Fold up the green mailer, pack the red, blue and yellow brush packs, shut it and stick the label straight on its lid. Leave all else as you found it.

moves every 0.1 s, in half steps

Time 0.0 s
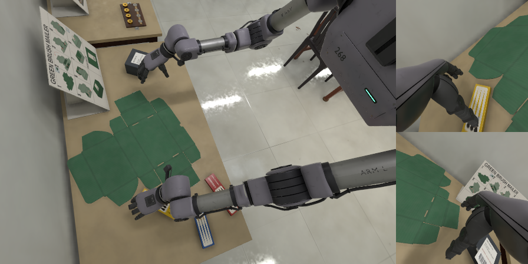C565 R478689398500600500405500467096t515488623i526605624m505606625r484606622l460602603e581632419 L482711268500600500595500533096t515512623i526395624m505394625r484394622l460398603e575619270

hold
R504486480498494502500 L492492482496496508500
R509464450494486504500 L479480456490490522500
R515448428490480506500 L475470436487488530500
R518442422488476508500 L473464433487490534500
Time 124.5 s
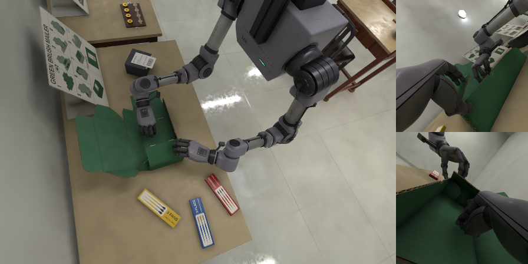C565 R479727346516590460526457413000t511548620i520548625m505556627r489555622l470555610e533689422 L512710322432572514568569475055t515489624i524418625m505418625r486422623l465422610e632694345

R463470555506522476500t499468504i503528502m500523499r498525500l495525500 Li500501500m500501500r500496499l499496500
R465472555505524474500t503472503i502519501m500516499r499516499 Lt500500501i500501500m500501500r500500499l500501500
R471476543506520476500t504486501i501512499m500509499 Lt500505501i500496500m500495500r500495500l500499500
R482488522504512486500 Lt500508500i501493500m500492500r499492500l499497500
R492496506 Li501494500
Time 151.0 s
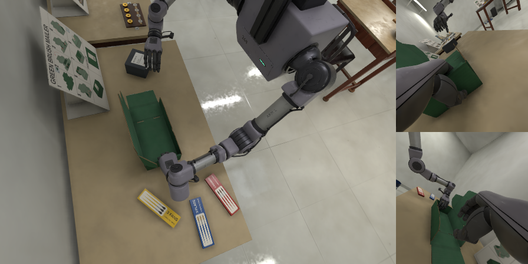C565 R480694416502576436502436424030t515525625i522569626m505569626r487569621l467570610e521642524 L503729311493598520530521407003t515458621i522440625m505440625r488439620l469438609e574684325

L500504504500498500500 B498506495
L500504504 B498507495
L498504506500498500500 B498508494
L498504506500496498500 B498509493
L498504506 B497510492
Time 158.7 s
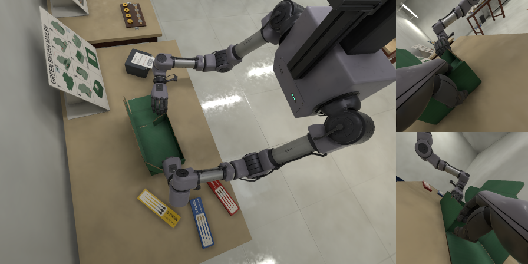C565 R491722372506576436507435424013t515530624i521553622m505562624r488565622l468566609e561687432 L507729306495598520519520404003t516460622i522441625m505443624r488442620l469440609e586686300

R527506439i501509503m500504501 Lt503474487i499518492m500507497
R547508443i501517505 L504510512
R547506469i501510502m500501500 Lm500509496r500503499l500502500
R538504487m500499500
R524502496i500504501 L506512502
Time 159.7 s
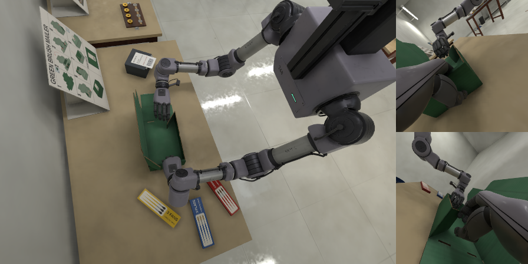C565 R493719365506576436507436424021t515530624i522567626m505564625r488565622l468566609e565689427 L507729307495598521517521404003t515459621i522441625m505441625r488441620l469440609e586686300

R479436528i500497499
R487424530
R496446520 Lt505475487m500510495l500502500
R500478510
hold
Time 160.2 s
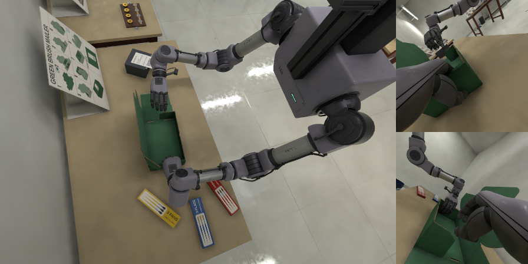C565 R490707370506577436507436424020t515530624i522565625m505564625r488565622l468566609e562687434 L507729307495598521517521404003t515459621i522441625m505441624r488441620l469440609e586686300

hold
hold
hold
R504502500
R504502502
R504502502
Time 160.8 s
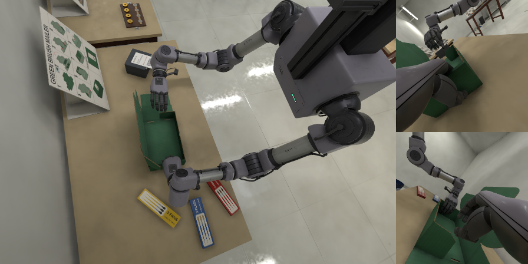C565 R491707370506576436507436424020t515530624i522565625m505564625r488565622l468566609e562687434 L507729307495598521517521404003t515459621i522441625m505441624r488441620l469440609e586686300

Lt506475488i499517493l500503499
hold
hold
R490482516506514500500 Ll500502500
R477468532514526500500
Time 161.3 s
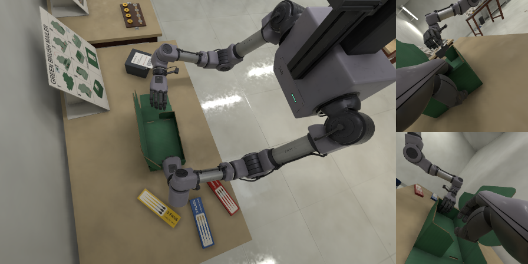C565 R489704372502578438502438422020t515530624i522565625m505564625r488565622l468566609e563687435 L507729306495598521517521404003t516459621i522441625m505441624r488441620l469440609e586686300

R463478547516530498500 L506512504
R451502551512526498500
R447518547510522498500
R449524541510518500500
R449526535508516500500
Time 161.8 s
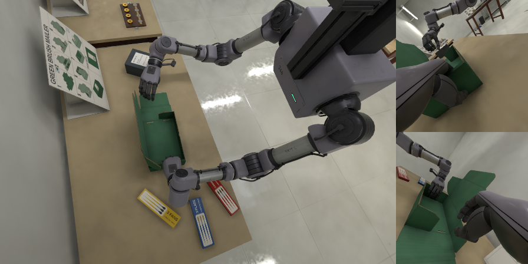C565 R475707384492585447484447417020t515530624i522565625m505564625r488565622l468566609e560684441 L507729306495598521518521404003t516459621i522441625m505441624r488441620l469440609e586686300

R447530531508516500500 Lm500510495r500503499l500503499
R442530523508516500500
R440532517510516500500
R434534509510518500500 Ll499501500
R432532501510518500500
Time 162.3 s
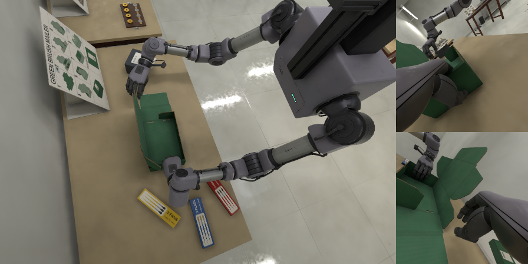C565 R458715389485588455471453417020t515530624i522564625m505564625r488565622l468566609e551680436 L507729307495598521517521404003t516459621i522441625m505442624r488441620l469440609e586686300

R456520497
R484510496504504500500
R502512482 Ll500502499
R505516464
R507520454
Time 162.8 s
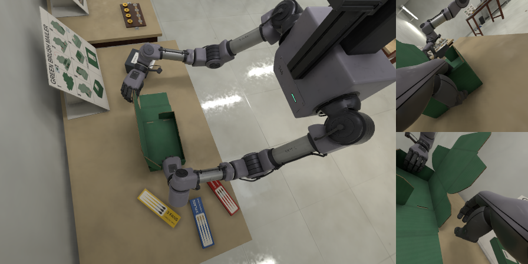C565 R454719384484589458469455417020t515530624i522564625m505564625r488565622l468566609e547678430 L507729307495598521518521404003t516459621i522441625m505441624r488441620l469440609e586686300

R507520454 Ll499501500
R507522452
R509518458
R528512483500498500500
R548506511500494500500
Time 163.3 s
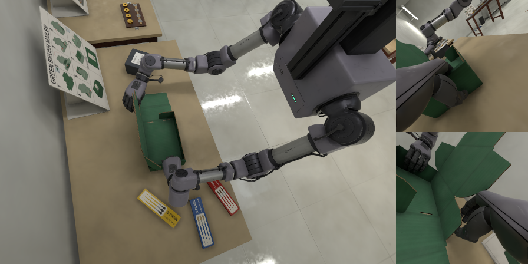C565 R458723375484589458470455416020t514530624i522564625m505564625r488565622l468566609e549681423 L507729306495598521518521404003t516459621i522441625m505441624r488441620l469440609e586686300

R560502525500490500500
R560500523500486500500
R560500513500484500500
R562500499500484500500
R558500481500484500500
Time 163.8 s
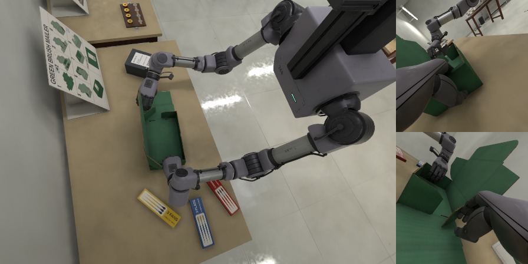C565 R474722378489589456480455413020t514530624i522564625m505564625r488565622l468566609e560687429 L507729307495598521517521404003t516459622i521441625m505441624r488441620l469439609e586686300

R551500467500486498500
R539500455498488498500
R529502449
R527502445500496500500
R531500443
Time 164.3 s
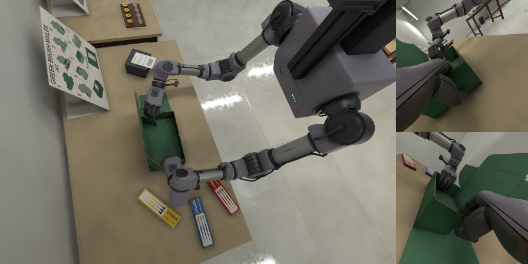C565 R483722365493589455487455412019t514530624i522564625m505563625r488565622l468566609e565690422 L507729307495598521517521404003t516459621i522441625m505441624r488441620l469440609e586686300

R535500447
R535500449
R513502452
R487502452
R475502468t501500500
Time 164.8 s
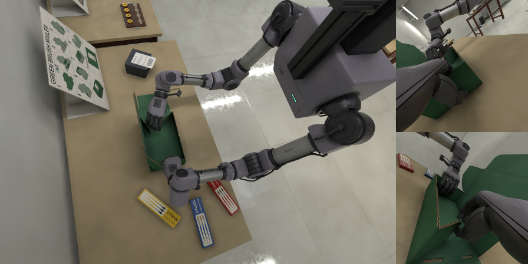C565 R485723352493589455487455412020t514530624i522564625m505564625r488565621l468565609e569691410 L507729307495598521518521404003t516459621i522441625m505441624r488441620l469441609e586686300

R480502484
hold
R502498506
R518490524
R529482541
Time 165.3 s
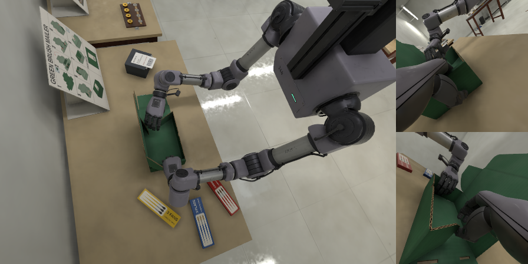C565 R485721354493589455487455412020t515530624i522564625m505564625r488565621l468566609e568690409 L508729307495598521518521404003t516459621i522441625m505441624r488441620l469441609e586686300

R521468546
R505450544 Lt505476488m500511494r500504499
R487434542
R479432540
R484456524
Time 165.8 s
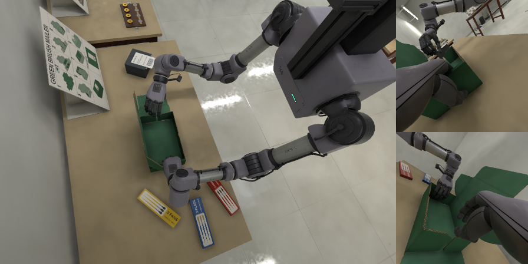C565 R484707364492589455487455412020t515530624i522564625m505564625r488565621l468566609e567691419 L507729307495598521518521404003t517459622i522441625m505442624r488442620l469441609e586686300

hold
R502500500
hold
hold
hold
R505500538490502500500t500496500i500504500m500504500r500504500l499503500
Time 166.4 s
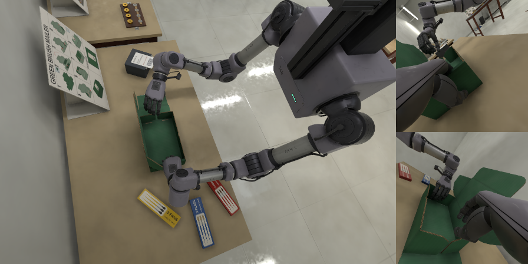C565 R484706364493589455487455412020t515530624i522564625m505564625r488565621l468566609e565690420 L507729307495598521518521404003t517459621i522441625m505442624r488442620l469441609e586686300

R509498576480502502500t500492500i501508500m500508500r499508500l499507500
R512498604476502504500t500490500i501509500m500509500r499509500l498508500
R512498604472500505500 L504510504
R512498602472500503500t500497500 L506506500510500502500
R512498606472500503500 L506502498518500504500
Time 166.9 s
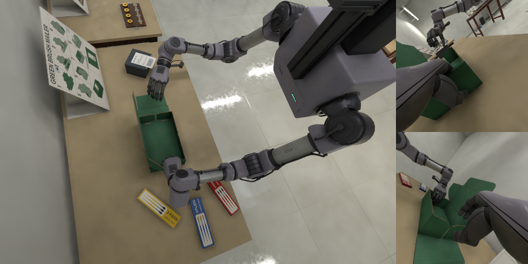C565 R486705387490578438488437423040t515520624i523574625m505574625r487574622l466575609e570685452 L508729306495597523518524404003t517459621i522440625m505442624r488442620l469441609e586686299

R512500604472502505500 L506502494524498506500
R510500602470502505500 L504502492526498507500
R510498602470502503500 L504504492526500507500
R508496596474502503500 L502504492526500507500m500511495r500504498
R505498562484500502500 L502504492526500507500
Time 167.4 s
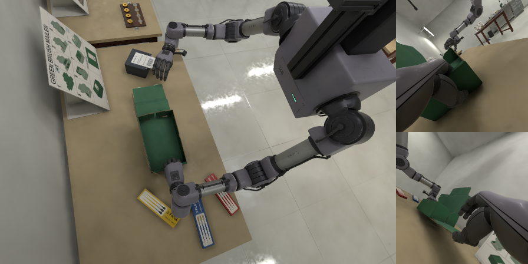C565 R489703412486560421489420441040t515519624i523574625m505574625r487575622l466575609e572673472 L508729306489589543516545412003t517459622i522440625m505442624r488443620l469441609e588686290

R502500524492500502500 L502504490526500507500
L504504490526500507500
L502504490526498507500
L502502496
L500500500506500502500
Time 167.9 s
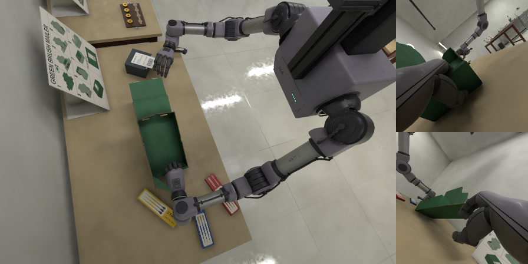C565 R489703415485557419489418444040t515519624i523574625m505574625r487575621l466575609e572672473 L509729304484578561513563423003t517459622i522440625m505442624r488443620l469441609e587683284

hold
hold
hold
Lt503476488m500510495r500502499
hold
R498500498
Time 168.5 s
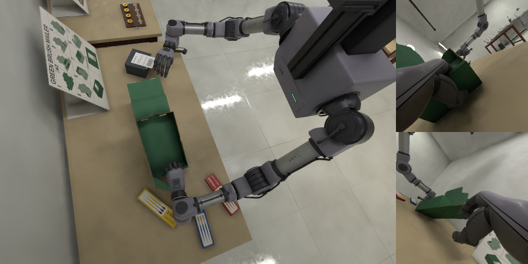C565 R489703415485557419490418444040t515519624i523574625m505574625r487575621l466575609e572672473 L509729304484578561513563423003t517459622i522440625m505442624r488444619l469441609e587683284

hold
hold
hold
R474492483500498500500
R449484461
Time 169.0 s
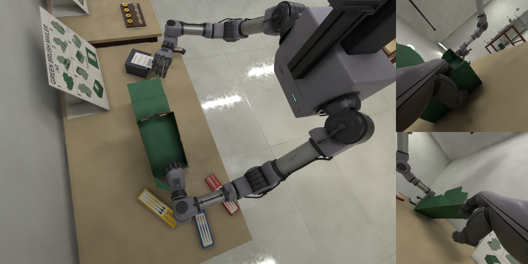C565 R486702413486557419490418444040t515519624i523574625m505574625r487575621l466575609e570673471 L509730305484578561513563423003t517459622i522440625m505442624r488444619l469441609e587683284

R453484447498498500500
R477492444 Lt502481492i499514495m500508496r500501500
R503502446 L502500504494498496500t500494498i500505499m500503499
R515506446 L502498508488496494500t500501500i500499500m500499500r500499500
R513506464 L500496512486494492500l500499500
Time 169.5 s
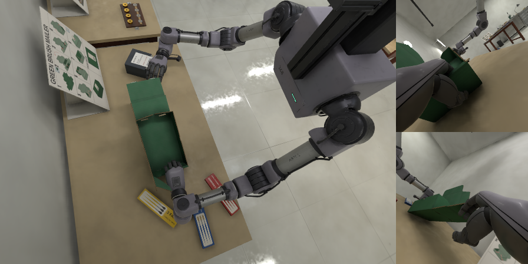C565 R483701398487556418490417445040t515519624i523574625m505574625r487575621l466575609e566678461 L509729305485582556516558420006t517461622i522439626m505441625r488443620l469441609e588684285

L500496512486492492500r500499500l500498500
L498494512484492494500t500500499i500499500m500499500r500499500
L498494512484494494500t500502500i500497500m500497500r500497500l499497500
L498494510484494494500t500508501i501493500m500493500r499492501l498493500
L498496510484492492500t499515502i501491500m500490501r499489501l498491500
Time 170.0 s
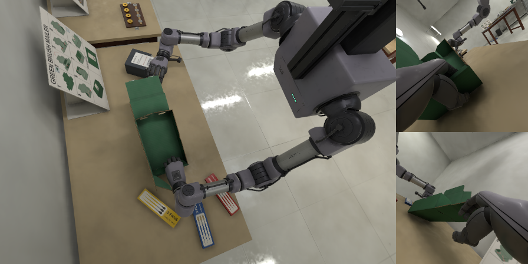C565 R483701398486556418490417445040t515519624i523574625m505574625r487575621l466575609e567679461 L509728307487590543524545414017t517467623i522434625m505436624r488437620l468435609e592688291

L498496510484492492500t499516502i501491500m500490501r499488501l498490500
Rt500498500i500502500m500502500r500502500l500502500 L498496512484494494500t499510501r499492501
R500502498502500500500t500495500i500505500m500505500r500505500l499505500 L498500510484496494500i500498500
R502504498504500500500 L498502508482498494500m500498500
R502506498504498500500 L496504506482500494500m500499500l500499500
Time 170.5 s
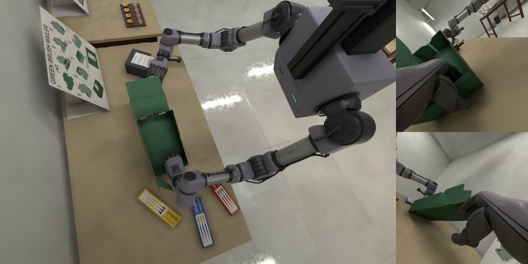C565 R483702398486558419490418443049t515515624i523579625m505579625r486579621l465579609e567679461 L508728309491596528530529409038t516480624i523427625m505427625r487427621l466427609e593689298

R502508498504498500500 L496504508482502494500
R502514494506500500500t500496500i500504500m500504500r500504500l499504500 L496502508482500492500
R504520494506500498500t500495500i500505500m500506500r500505500 L498504508480500492500
R506524494m500507500l499504500 L498506508478500492500
R506526492504498500500t500499500i500501500m500503500r500500501l500501500 L498508508478500492500
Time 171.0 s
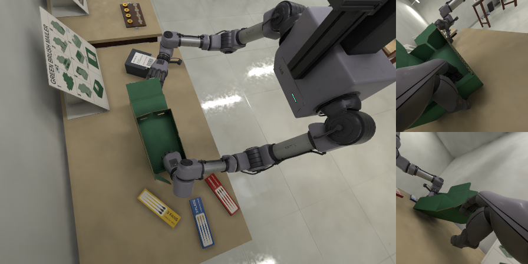C565 R484707397488561421490420440059t515510624i524583625m505585625r486584622l464584609e567680459 L508729310497599511531511406038t516480624i523427625m505427625r487427621l466426609e589689307

R506530488506498500500t500497500i500502500m500505500r500502500l499502500 L498512506480500492500
R508532484506500500500t500494500i501506500m500508499r499506500l499503500 L500516506480500492500i500498500
R508532482506500500500m500505500 L500518506480500492500i500498501m500498501
R508530484i501507500 L500518504482500494500
R506518490504500500500m500499500r500501500l500501500 L502516502488500496500
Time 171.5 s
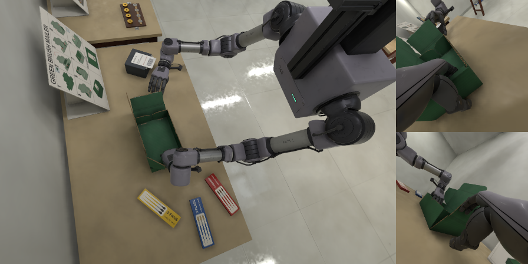C565 R486715393488564424490423437071t515505624i524589625m505591625r485590622l463587609e568683454 L507730311502600496531496405038t516480624i523428625m505428625r487427621l466426609e585687316

Ri500504500m500498500
Ri500503500l500501500 Lm500497501
Ri500502500l500501500
R500500498500496500500t500498500i500503500m500501500r500501500l500502499 Li500497501
R496494486502486500500t500497500i500504499m500502500r500502500l499503499
R489488474504474500500r500502500
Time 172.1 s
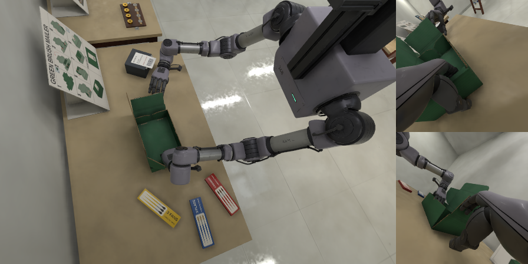C565 R486715392491565424493424435073t515503624i525592625m505590625r485590622l463588609e566683452 L507730311502600495531495405038t516480624i523428625m505427625r487427621l466426609e585687317

R485484468506466500500t500499500
R483484466506464500500i500502500m500501500l500501500
R485484466506466500500 Lm500497500
R487484464506466500500t500499500m500501500r500501500 Li500496500
R491486460502472500500t500498500i500503500m500502500r500502500l500501500
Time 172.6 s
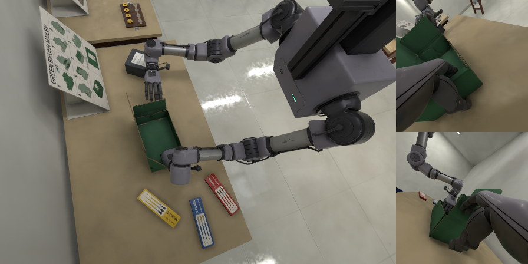C565 R483711383514568428513427433076t515502624i525593625m505592625r485592622l463591608e547677437 L507730311502600495531495405039t516480624i523427625m505426625r487427621l466426609e585687317

R495488456498482498500
R497492454494490496500l500501500 Lm500499501
R499494452494494498500i500501500 Li500496501
R507496452500496500500
R517502452510498502500r500501500l500501500 Lm500499501
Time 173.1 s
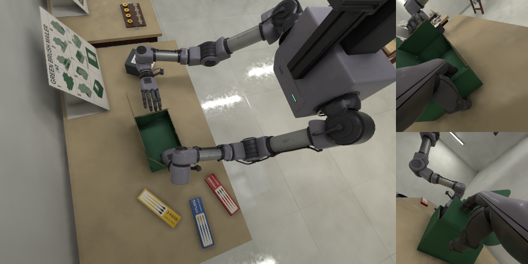C565 R482709371522566428519425437079t515500624i525594625m505593625r485593622l462592608e540673426 L507730311502600495531495405038t516480624i523427625m505426625r487427621l466426609e585687317

R519510456520500506500
R517518464526502507500 Lm500500501
R510514480518500506500i500499500
R504506492m500501500 Li500495501
hold
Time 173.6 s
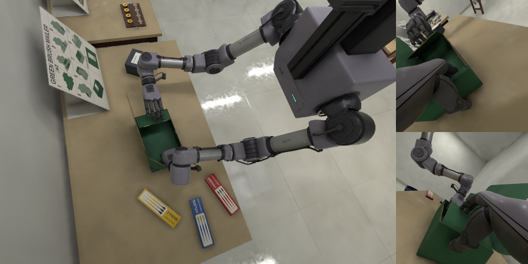C565 R485711364520576438522435427079t515500624i525594625m505593625r485594622l463592608e545678421 L507730311502600495531495405039t516480624i523427625m505426625r487427621l466426609e585687317

Rm500501501
R502502500502500502500t500503500i500498500m500498501r500499500l500498501
R504510500508492510500t500502500i500499500m500499500r500496500 Lm500501501
R506518498514484516500t501510501i500495501m500497500r501493500l501496501
R506524494522486518500t501521500i499489501m500493500 Li500494501
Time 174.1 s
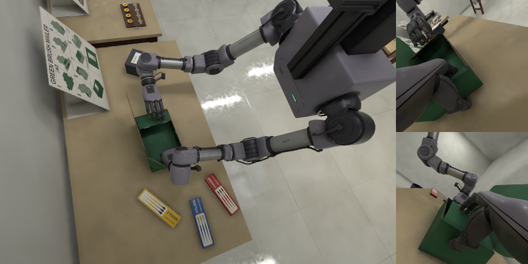C565 R486713364518580443530440426075t515504624i525593625m505594625r485590622l463589609e545677419 L507730311502600495531495405038t516480624i523427625m505426625r487427621l466426609e585687317

R504526494526494515500t501524499i499487501m500491500r500496500l501497500
R504526494528500511500t501521498i499487500m500492500
R504528490528504509500t501510499i500494500m500498500r500498500 L504510500498498498500
R504526488524504508500t500505499i500494499m500496500r500496500l501497500 L506496508498492498500i501493502
R506524490518504506500t500498500i500499499m500498500r501493500l501494500 L506486514498488498500
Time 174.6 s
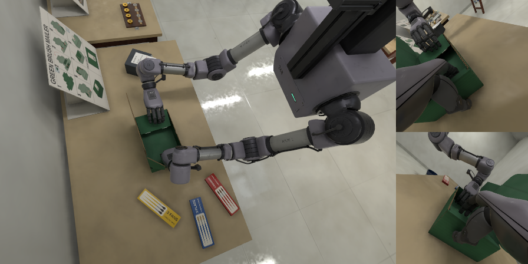C565 R485720364509593464536463414048t515520624i524582626m505584625r486585622l464585609e548679412 L507730312503600495533494406040t516480624i523424626m505427626r487427621l466426609e585687318

Rt500501500i500495499m500494500r501492500l502493500 L502486512i500499500
Rt500502500i500495500m500495500r501492500l502492500 Li500505498m500500499
Lt499498500
Rt500504500i500496500r500496500l501496500
Rt500503500r500499500 Li500501500
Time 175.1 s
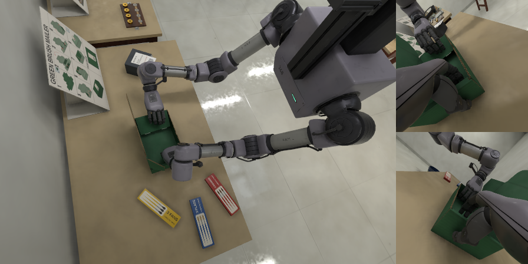C565 R486721364508594468535467412045t515519624i523579625m505579625r487576622l466574609e549680410 L508728313503600494536493407039t515481624i523426625m505427625r487427621l466426609e586687320

Rt500501500i500498500 L500498500502498502500m500499500r500499500
Rt500500499 L502490492510492506500
R500504500502500500500t500503500i500497500 L506480482522486512500
R500512496510498502500t501506499i500496499 L508472476526482513500
R500518492516498504500i500496500m500498500l500499500 L510468480528482513500t501500500
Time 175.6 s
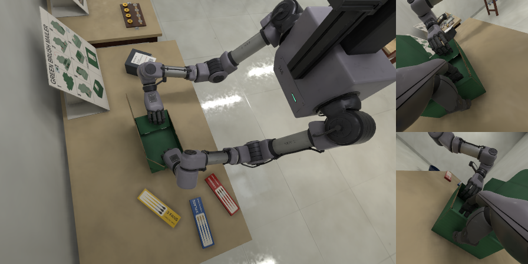C565 R485722364507595470536470412043t515520624i523578625m505578625r487576622l466574609e549680409 L508724311496600506544507411038t515479624i523427625m505426625r487426621l466426609e591690313

R498518492516496504500t500506499i500497500m500497500r500499500l500498500 L508456486528482515500
R500516496514494502500i500497500 L508446488528482515500t500501500
R498514498512494502500t500506500i500496500r500498500 L510440486528484517500
R498512498512494502500t500508499m500498499l500499500 L516440480528486519500
R498512498512492502500t500508499i500495500m500497500r500498499l500499500 L531438465526484519500
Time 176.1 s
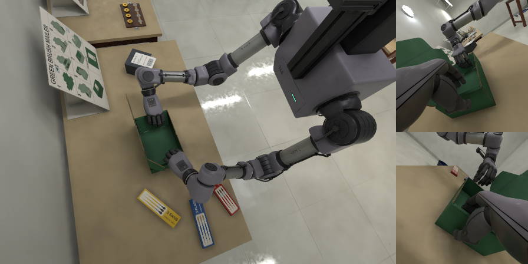C565 R485725364506598483541482411037t515524624i523575625m505576625r487574622l467572609e547677404 L510710308479594529554535423039t515480624i523427625m505426625r487426621l466426609e604693298

R498512498510492502500t500508498i500494499m500496499r500498499l500498500 L541442455522480516500
R500510498t500508498i500494499m500495499l500498500 L531464467514486510500
R502506498502498500500t500505499l501498500 L512488488
Rt500501500i500498500m500499500
R498500502t500499500
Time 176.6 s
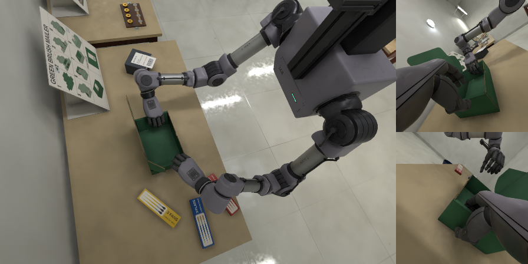C565 R484727364506599488545486412027t515529623i523572625m505571624r487572621l467569609e546676401 L515701302469588536557547433039t515480624i523427625m505426625r487426621l466426609e617693285

Rt500499500i500499500
R500502502t500500501r500499501l500499500
R498502504t502515497i499491499m500497500r500496501
R496502506t503528490i499485496m500493498r500496500
R498502506t504530487i499483495m500492498
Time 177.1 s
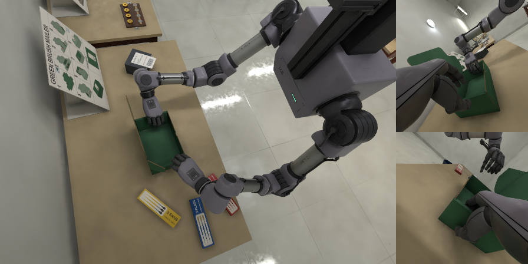C565 R484727364506599488544486411023t515533623i523570625m505570624r487569622l468568609e545675402 L515702302469588536557547433039t515480624i523427625m505426625r487426621l466426609e617693285

R498500506498500498500t503528488i498480494m500490497r500498500
R498500506496500498500r500495499l501498500
R496500506496500498500t504527488i498480494m500490497l501497500
R498500504494500498500t504528487i498480494m500490497r500495499l501497500
R498500502492500496500
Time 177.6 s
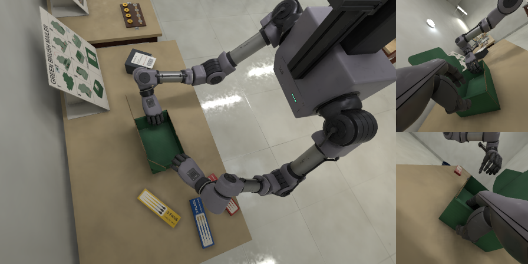C565 R484727365508598484544482412017t514535622i522567625m505567624r487567621l468565609e544675404 L515702302469588536557547433039t515480624i523427625m505426625r487426621l466426609e617693285

R498500502492500496500
R498498504492500496500t505527488i499482494m500491498r500496499l500498500
R500500502492500496500
R500500502492500496500
R498500502492500496500t505525488i499482494m500491497r500496499l500498500
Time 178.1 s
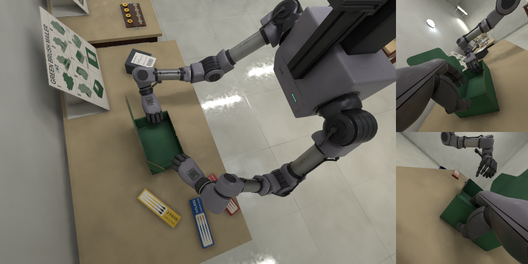C565 R484727366511597477543474414009t515540621i522564624m505563624r488564621l468564609e542674406 L515702302469588536557547433039t515480624i523427625m505426625r487426621l466426609e617693285

R498500504490500494500 L500500500
R498500504490500494500i499483494l500497499
R498500504490502496500
R498500502490502496500
R500500502492500496500t505525488i499484494m500493498r500498500l499500500
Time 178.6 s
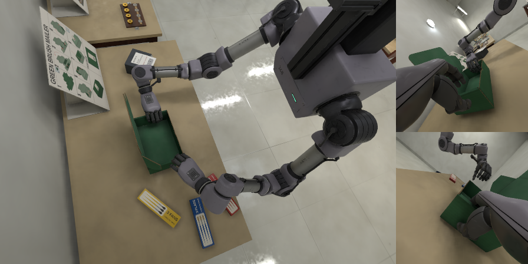C565 R483727366515594469542465416005t515541621i522561624m505561623r488561620l469561609e539672409 L515702302469588536557547433039t515480624i523427625m505426625r487426621l466426609e617693285

hold
Ri499484494r500498500l499500500
R500500500i499483494m500492497r500497499l499499500
Rl499499500
Rl499499500
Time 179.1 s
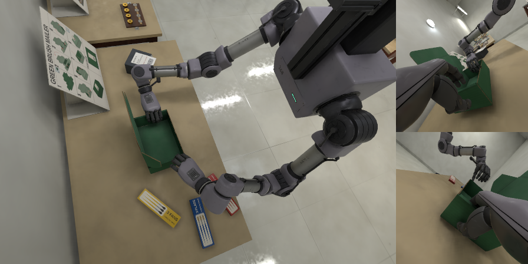C565 R483727366516593468542464417004t515542621i522561624m505560624r488560621l469562609e539671409 L515702302469588536557547433039t515480624i523427625m505426625r487426621l466426609e617693285

R500508500510500504500l498499500
R500516498520500510500l498499500
R502526496520500510500l498499500
R504532498514502508500l498499500
R504528500508502504500t503524488m500493497
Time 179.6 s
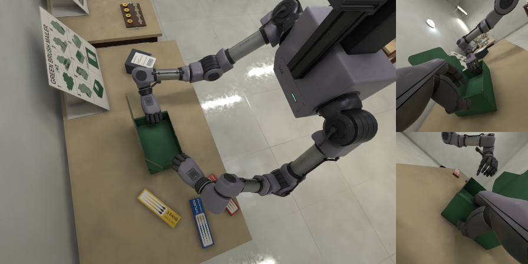C565 R482729367510597479544477413003t517545620i522563625m505562624r488561621l469562609e542673406 L515701302469588536557547433039t515480624i523427625m505426625r487426621l466426609e617693285

R506520500
R508516500
hold
hold
R504500500t502517492i499486495m500493497r500498499
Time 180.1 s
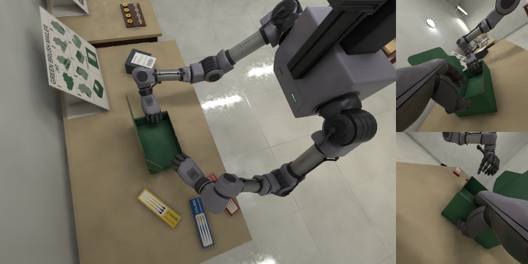C565 R482729367509598480544478413003t517545620i522563625m505562625r488562621l469562609e542674406 L515702302469588536557547433039t515480624i523427625m505426625r487426621l466426609e617693285

R506498502t501506498i500495499m500498499r500499500l500499500
R506500502t500500499i500501500m500501500r500501500l500501500
Rt500500499
Rt500500499m500501500r500501500l500502500
R502496498t500499500i500500499r500501500
